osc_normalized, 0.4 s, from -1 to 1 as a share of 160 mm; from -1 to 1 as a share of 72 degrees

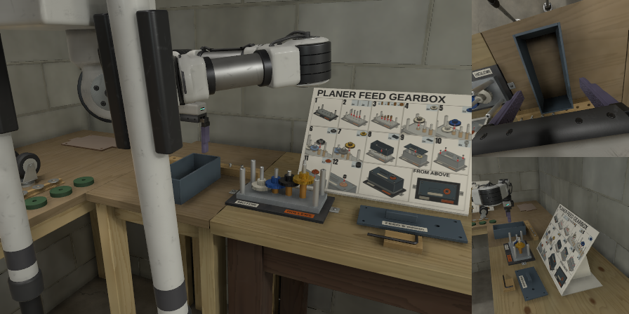R 565 76 124, 0 1 -100, 2 100 1, 110. Base. Camera -246 -457 399, 86 41 -31, 42 -91 -1

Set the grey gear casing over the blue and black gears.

[0.000, 0.000, 0.000, 0.000, 0.000, 0.000, -1.00, -0.056, 0.009, 0.000]
